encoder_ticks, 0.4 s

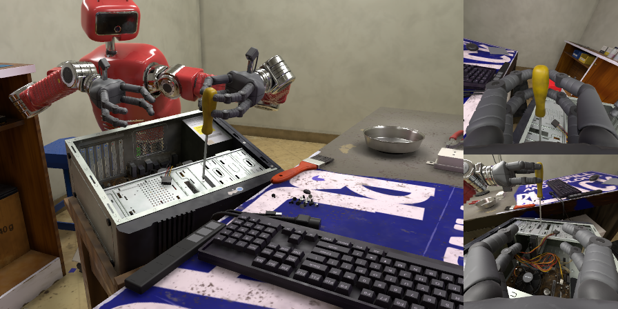R joints 108 -18 -66 67 68 -39 103, 585 411 867, 22 93 -31, 96 -27 -13, 70, tips 18 -43 146, 18 43 147, -18 43 147, -18 -43 147. L joints 9 85 39 76 -46 44 -127, 653 653 920, 95 -29 -12, -25 -94 24, 20, tips 18 17 146, 18 -18 145, -18 -17 146, -18 17 146. Torso joints 100. Camera 1417 1043 1104, -86 -39 -33, -41 91 -2
3274,1845,1293,2812,2817,1604,3223,70,18,-43,146,18,43,147,-18,43,147,-18,-43,147,2146,3010,2486,2917,1529,2547,605,20,18,17,146,18,-18,145,-18,-17,146,-18,17,146,100

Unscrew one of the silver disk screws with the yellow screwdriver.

3273,1845,1293,2811,2817,1604,3222,71,18,-44,147,18,43,147,-18,43,147,-18,-43,147,2178,3000,2461,2921,1513,2549,611,5,19,-9,132,19,19,124,-17,21,123,-17,-20,125,100
